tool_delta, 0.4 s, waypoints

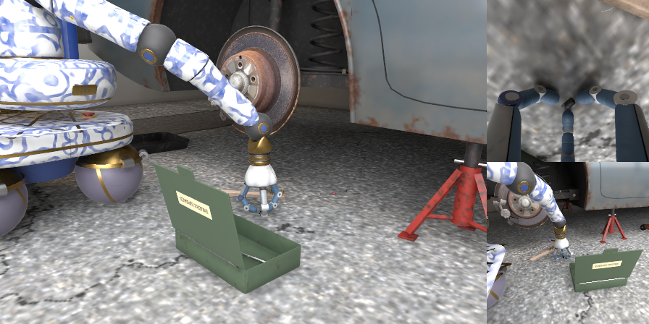R 62 423 1024, 7 100 1, 91 -6 -41, 29, tips 0 -22 132, 19 11 132, -20 11 132. Camera 423, 1 26 97, 100 -2 0

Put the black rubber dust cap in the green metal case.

R500501502499500500490t500503501i494497500m506497500
